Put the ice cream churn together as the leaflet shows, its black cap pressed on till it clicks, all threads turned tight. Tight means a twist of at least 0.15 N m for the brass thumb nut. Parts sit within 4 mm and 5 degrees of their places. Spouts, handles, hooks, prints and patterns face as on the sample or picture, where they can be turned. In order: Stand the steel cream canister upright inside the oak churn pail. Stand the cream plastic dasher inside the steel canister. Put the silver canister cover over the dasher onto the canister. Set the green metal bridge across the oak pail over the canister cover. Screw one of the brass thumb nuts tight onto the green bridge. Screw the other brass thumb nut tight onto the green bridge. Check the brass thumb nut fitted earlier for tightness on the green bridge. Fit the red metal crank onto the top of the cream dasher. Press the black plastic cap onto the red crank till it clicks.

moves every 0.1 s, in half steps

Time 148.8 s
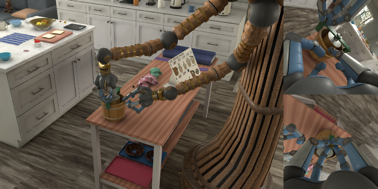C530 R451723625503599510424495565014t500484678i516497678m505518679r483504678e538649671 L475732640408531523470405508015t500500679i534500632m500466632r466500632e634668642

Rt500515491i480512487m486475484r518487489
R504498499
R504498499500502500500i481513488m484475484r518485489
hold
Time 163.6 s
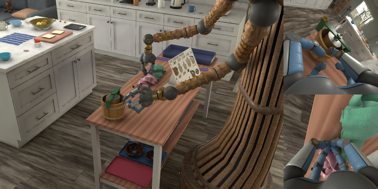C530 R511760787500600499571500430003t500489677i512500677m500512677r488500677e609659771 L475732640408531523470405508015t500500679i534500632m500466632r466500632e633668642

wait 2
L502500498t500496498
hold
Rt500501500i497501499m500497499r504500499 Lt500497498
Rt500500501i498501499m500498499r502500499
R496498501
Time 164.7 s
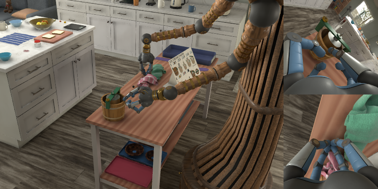C530 R507760790500600499571499430004t500489678i513500678m500512678r488500678e605657771 L475732640408531523470405508015t500500679i534500632m500466632r466500632e633668642

R482502509t500507496i490500494m500490494r510500494
R489500506t500505497i491500495m499491495r509500495
Ri492500496r508500496
Rm500492496
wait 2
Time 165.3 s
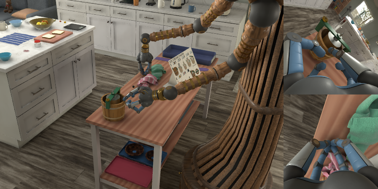C530 R505760791500600499571500430003t500489678i512500678m500512678r489500678e602656771 L475732640408531523470405508015t500500679i534500632m500466632r466500632e633668642

Rt500502499i495500497m500495497r505500497
R500496500t500494500i504500499m500504499r496500499
R502494500t500486501i513500501m500513501r487500501
R502492500t500484501i515500501m500515501r484500501
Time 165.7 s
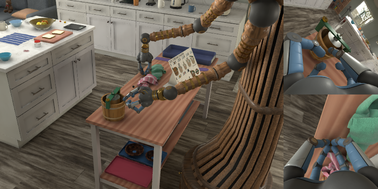C530 R505760791500600499571500430018t500480678i519500677m500518678r482500678e602656771 L475732640408531523470405508015t500500679i534500632m500466632r466500632e633668642

R502492498i512500502
hold
hold
hold
hold
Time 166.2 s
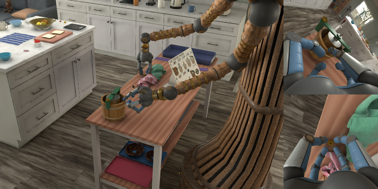C530 R505759791500600500571500430035t500472679i527500679m500527678r472500679e602656772 L475732640408531523470405508015t500500679i534500632m500466632r466500632e633668642

R500506498 Lt500497499
R500512498
R502512498
R502508498 Lt500498499
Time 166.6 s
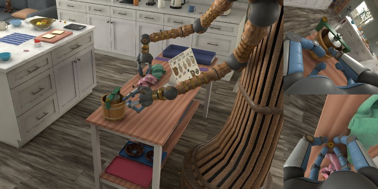C530 R505762791500600499571500430035t500472679i527500679m500527678r472500679e602657771 L475732640408531523470405508015t500500679i534500632m500466632r466500632e634668642

Lt500499499
hold
L500500498t500499499
Ri501500500 Lt500498498
Rt500502500i498500500m500498500r502500500
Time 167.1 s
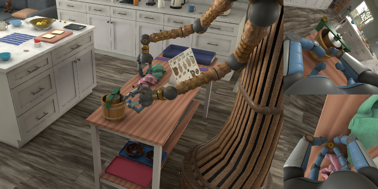C530 R505762791500600500571500430035t500472679i527500679m500527678r472500679e601657771 L475732640408531523470405508015t500501679i534500632m500466632r466500632e633668642

Rt500505500i495500500m500496500r504500500 Lt500497498
R502500498 Lt500496498
Rt500505500i495500500m500496500r505500500
Rt500504500i495500500m500496500r505500500
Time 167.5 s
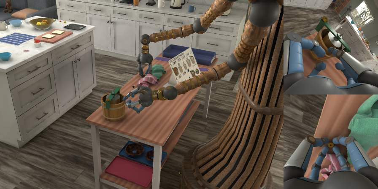C530 R505762791500600500571500430025t500478679i522500679m500523679r477500679e601657771 L475732640408531523470405508015t500500678i534500632m500466632r466500632e633668642

Rt500504500i495500500m500496500r505500500 Lt500497499
Rt500504500i495500500m500495500r505500500
Rt500504500i495500500m500495500r505500500
Rt500504500i495500500m500495500r505500500
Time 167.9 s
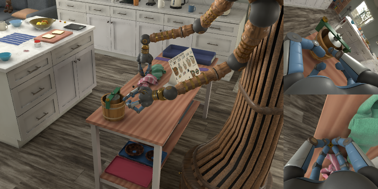C530 R505762791500600500571500430017t500482679i518500679m500519679r481500679e601657771 L475732640408531523470405508015t500500679i534500632m500466632r466500632e633668642

Rt500501499i498500499m500498499r502500499
Rt500504497i493500496m500494496r507500496
Rt500507495i489500493m500489493r511500493
Rt500508496i488500493m500488493r512500493
hold
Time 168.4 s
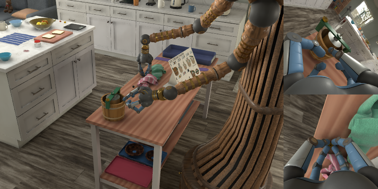C530 R505762791500600500571500430015t500483678i517500678m500518678r482500678e601657771 L475732640408531523470405508015t500500679i534500632m500466632r466500632e633668642

Rm500490495 Lt500498498
hold
hold
R501492496
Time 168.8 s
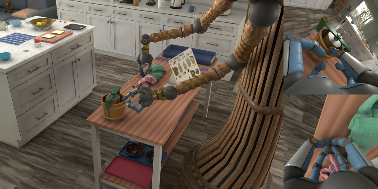C530 R505762791500600500571500430015t500483678i517500678m501518678r482500678e601657771 L475732640408531523470405508015t500501679i534500632m500466632r466500632e633668642

R501482496 Lt500497498
R502472500 Lt500496498
R502464500
R502446498 Lt500496498
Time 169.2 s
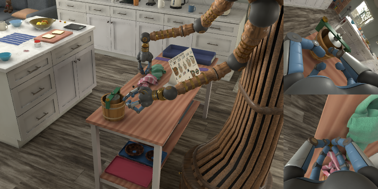C530 R505758791500600500571500430015t500483678i517500678m501518678r482500678e603656772 L475732640408531523470405508015t500500678i534500632m500466632r466500632e633668642

R501426496
R498410486500498500500
R494406473500496498500e502472525 Lt500497499
R487410455500492498500e491472521
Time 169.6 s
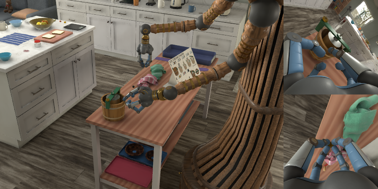C530 R504742789499600500572501431015t500483678i517500678m501518678r482500678e607652777 L475732640408531523470405508015t500500678i534500632m500466632r466500632e633668642

R479420438498488498500e484478514
R475432423498486500500e475484506 Lt500497498
R473444415498484500500
R471454411500480498500
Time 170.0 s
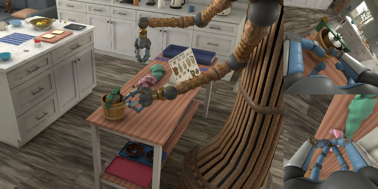C530 R499724773499600500579500439015t500483678i517500678m501518678r482500678e603648779 L475732640408531523470405508015t500500679i534500632m500466632r466500632e633668642

R470462406500476498500
R470470404498474500500
R471474402498474500500
R471480402500474500500
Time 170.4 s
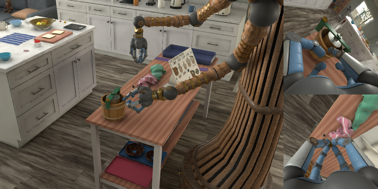C530 R493718755500600500588500453015t500483678i517500678m501518678r482500678e593646777 L475732640408531523470405508015t500500679i534500632m500466632r466500632e633668642

R469484400500472500500
R469488402498472500500
R469490402498472502500
R469492402500470502500
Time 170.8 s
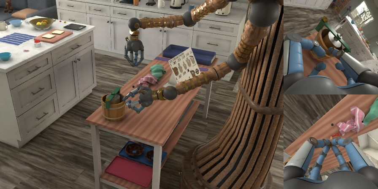C530 R485715731500600500597500475015t500483678i517500678m501518678r482500678e580645772 L475732640408531523470405508015t500500679i534500632m500466632r466500632e634668642

R469494400500470500500
R469496400500472500500
R469498400500472502500
R469500400500472502500
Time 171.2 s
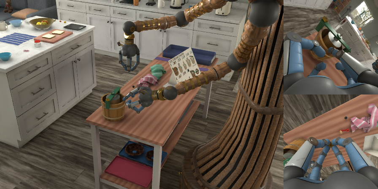C530 R477715709500600501600500497015t500483678i517500678m501518678r482500678e566643763 L475732640408531523470405508015t500500679i534500632m500466632r466500632e634668642

R469502402500472500500e434486453
R469504402498474500500e435486449
R469504402498476502500e440490442
R469506400500478502500e443492437
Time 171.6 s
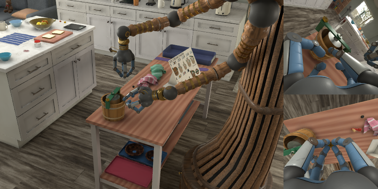C530 R470716688501600500599499517015t500483678i517500678m501518678r482500678e551640752 L475732640408531523470405508015t500500679i534500632m500466632r466500632e634668642

R471508402500480502500e446490433
R475508415500484502500
R480504432500488502500
R487502453500492502500
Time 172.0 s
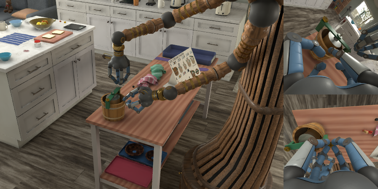C530 R464718671501600501596499529015t500483678i517500678m501518678r482500678e541638738 L475732640408531523470405508015t500500679i534500632m500466632r466500632e634668642

R492500472500494502500
R498500490
R501498496498500502500
R502498498
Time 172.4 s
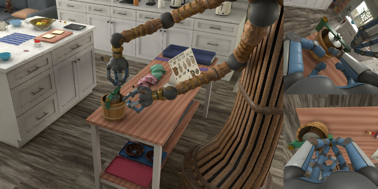C530 R462719666500600500595500532015t500483678i517500678m501518678r482500678e539638735 L475732640408531523470405508015t500500679i534500632m500466632r466500632e634668642

hold
hold
hold
R502500498
R502504498
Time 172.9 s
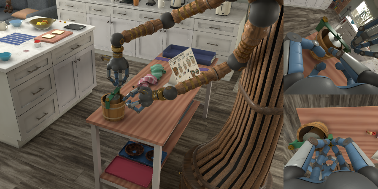C530 R463719666500600500595500532015t500483678i517500678m501518678r482500678e539639736 L475732640408531523470405508015t500500679i534500632m500466632r466500632e634668642

R502506500
R502506500
R502506498
R502506498
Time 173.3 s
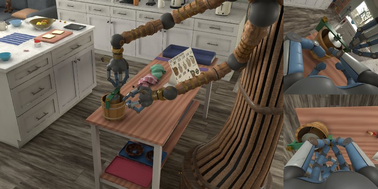C530 R463721666500600500595500532015t500483678i517500678m501518678r482500678e540639735 L475732640408531523470405508015t500500679i534500632m500466632r466500632e634668642

R500506498
R500506498
R502504498
hold
hold
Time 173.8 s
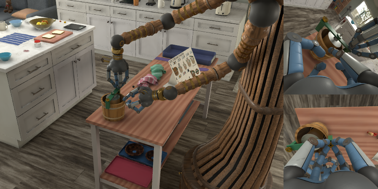C530 R462722666500600500595500532014t500483678i517500678m501518678r482500678e540640735 L475732640408531523470405508015t500500679i534500632m500466632r466500632e634668642

R502502498500520500500t500508495i487500493m499487493r513499493
R502502498500542500500t500509495
R502502498500570500500i486500492
R502502498502592500500r514499493
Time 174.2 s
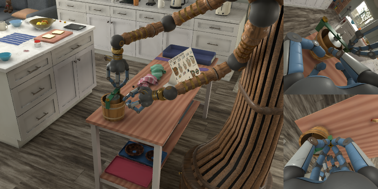C530 R462722666500600500600500493014t500483678i517500678m500518678r483500678e541643734 L475732640408531523470405508015t500500679i534500632m500466632r466500632e634668642

R503502496502602500500e509528479
R503502496500604500500
R502502498500604500500
R502502498500604500500
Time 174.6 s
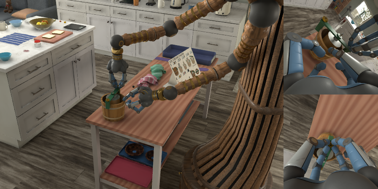C530 R462722666500600500566500425014t500483678i517500678m501518678r483500678e545650730 L475732640408531523470405508015t500500679i534500632m500466632r466500632e634668642

R502502498500604500500
R502502498500604500500e512526474
R502502498502604500500
R502500498502604500500
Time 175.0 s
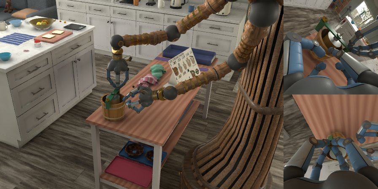C530 R462722666500600500494500400014t500483678i517500678m500517678r483500678e548656724 L475732640408531523470405508015t500500679i534500632m500466632r466500632e634668642

R503500496500604500500
R502502498500604500500
R502500498500602500500e510520473 Lt500496498
R502500498502602500500
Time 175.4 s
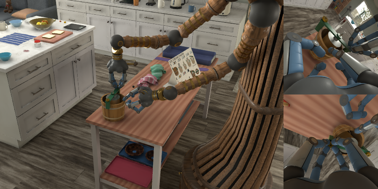C530 R462722666500600499425500434014t500483678i517500678m500518678r483500678e552662718 L475732640408531523470405508015t500500679i534500632m500466632r466500632e634668642

R502500498502604500500
R502500498500602500500
R502500498500602500500
R502500498500602500500e508514473
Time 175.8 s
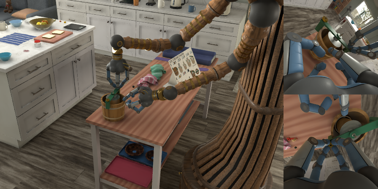C530 R462722666500600499400500506014t500483678i517500678m500518678r483500679e555667711 L475732640408531523470405508015t500500679i534500632m500466632r466500632e634668642

R502500498502602500500
R502500498502602500500
R502500498500602502500
R502500498500602502500e508508475
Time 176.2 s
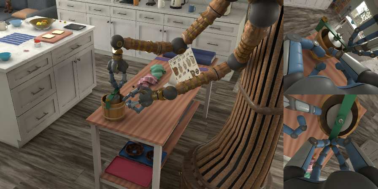C530 R462722666500600499433500574014t500483678i517500678m500518678r483500678e558670705 L475732640408531523470405508015t500500679i534500632m500466632r466500632e634668642

R502500498500602500500
R502500498502602500500 Lt500497498
R502500498502602500500
R502500498500602500500e503506478
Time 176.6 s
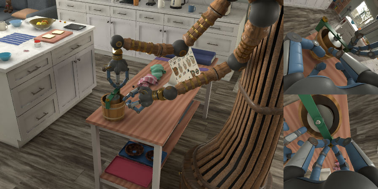C530 R462722666500600500505500600014t500483678i517500678m500517678r483500678e559671699 L475732640408531523470405508015t500500679i534500632m500466632r466500632e634668642

R502500498500602500500i486501493r514499492
R502500498502602500500
R502500498502584500500
R502500498502542502500
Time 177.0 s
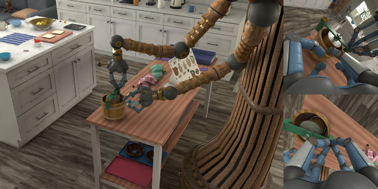C530 R463722666500600500563500578014t500483678i517500678m500517678r483500678e560673694 L475732640408531523470405508015t500500679i534500632m500466632r466500632e634668642

R502500498500510502500
R502498498500500500500
hold
R500500498
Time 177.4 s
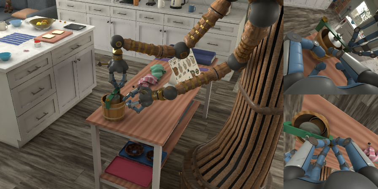C530 R463722666500600500567500575014t500483678i517500678m500517678r483500678e561673693 L475732640408531523470405508015t500500679i534500632m500466632r466500632e634668642

Rt500505498i492501496m500493497r508499496
R502500498500496500500t500501500i499500500m500499500r501500500
R502498498500482500500t500499500i501500500m500501500r499500500 Lt500497499
R500498498500454500500t500498500i502500500m500502500r499500500
R500498498500426500500t500498499i502500499m500502499r498500499e492494523
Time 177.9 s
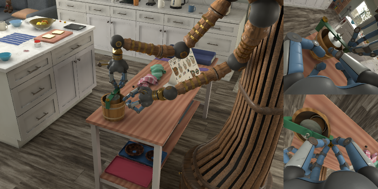C530 R463722666500600500553500585018t500482679i518500679m500519679r481500679e560673694 L475732640408531523470405508015t500500679i534500632m500466632r466500632e634668642

R502498498500408500500t500497499i503500499m500502499r497500499 Lt500498499
R502498498500400500500t500494500i507499500m500506500r493500500 Lt500496498
R502498498500396500500i508499500
R500496500500396500500t500496501i505500501m500504501r496500501e489488531
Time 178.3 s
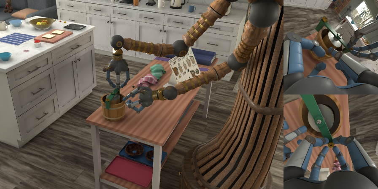C530 R463722666500600501492499600026t500477678i523500678m500523678r477500678e559672700 L475732640408531523470405508014t500500679i534500632m500466632r466500632e634668642

R500496500498396500500 Lt500495497
R502498500498396500500
R502500498500396500500i499500500e487484530 Lt500496497
R502498498500396500500 Lt500500499
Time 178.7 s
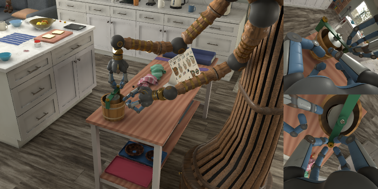C530 R463722666499600500423500564031t500475679i527500679m500526679r474500679e557669706 L475732640408531523470405508014t500499679i534500632m500466632r466500632e634668642

R502498498500396498500
R502498498500396498500
R500496500500398500500e483478532
R502498498498398500500 Lt500498499
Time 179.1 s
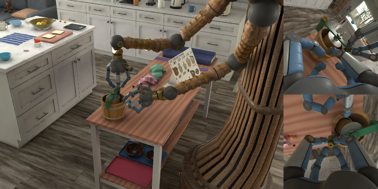C530 R463722666500600500402500480031t500475679i526500679m500526679r474500679e555666713 L475733640408531523470405508016t500501679i534500632m500466632r466500632e634668642

R502498498498396500500 Lt500497499
R502498498500396500500
R500498498500396500500e479472529
R500498498500396500500
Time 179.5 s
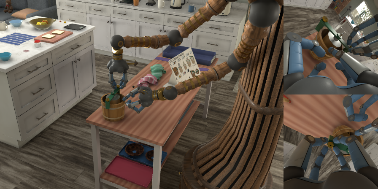C530 R462722666500600500446500416031t500475679i526500679m500526679r474500679e551661719 L475732640408531523470405508015t500500679i534500632m500466632r466500632e634668642

R502498500500396500500
R502496498500396500500
R502496498500396498500e478466527
R502498498500396498500
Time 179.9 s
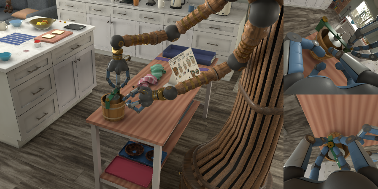C530 R463722666500600500522500402031t500475679i526500679m500526679r474500679e547655725 L475732640408531523470405508015t500500679i534500632m500466632r466500632e634668642

R502498500500398500500
R502498498498398500500 Lt500497498
R502496498500398500500e481464521
R502498498500400500500
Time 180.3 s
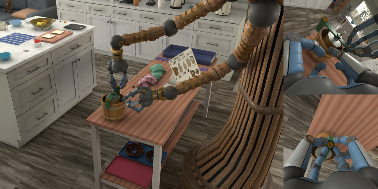C530 R463722666500600501585500447031t500475679i526500679m500526679r474500679e544648731 L475732640408531523470405508015t500500679i534500632m500466632r466500632e634668642

R502498498500402500500
R502500498498402500500
R500500500498400500500
R502498500500400500500
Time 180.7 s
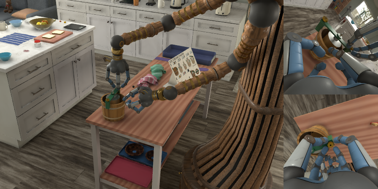C530 R462722666500600500598500520031t500475679i526500679m500526679r475499679e540641734 L475732640408531523470405508015t500500679i534500632m500466632r466500632e634668642

R502498498500424500500e485470508
R502498498500464500500
hold
hold
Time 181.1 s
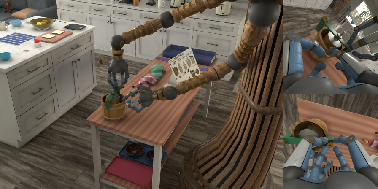C530 R463722666500600500585500552031t500475679i526500679m500526679r475500679e539637736 L475732640408531523470405508015t500500679i534500632m500466632r466500632e634668642

hold
hold
R502498498500502500500t500503500i497500500m500497500r503500500
R503498496500506500500t500508500i491500500m500492500r508500500
R503498496500516500500t500502499i497500499m500497499r502500499
